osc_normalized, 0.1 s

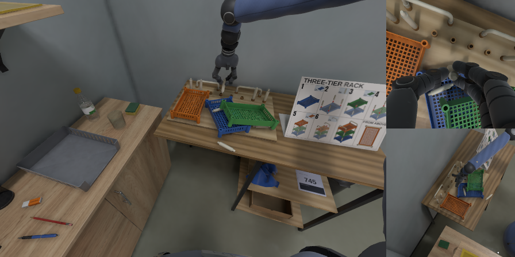R 928 -216 176, 27 -7 -96, -6 -100 6, 6, tips 0 -14 176, 15 12 177, -15 15 178. Base. Camera 138 -9 629, 69 -3 -72, -5 -100 0

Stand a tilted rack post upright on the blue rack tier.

[0.009, -0.070, -0.020, -0.002, 0.019, 0.001, 1.00, 0.000, 0.000, 0.000, 0.000, 0.000, 0.000, 0.000, 0.000, 0.000, 0.000, 0.000, 0.000]
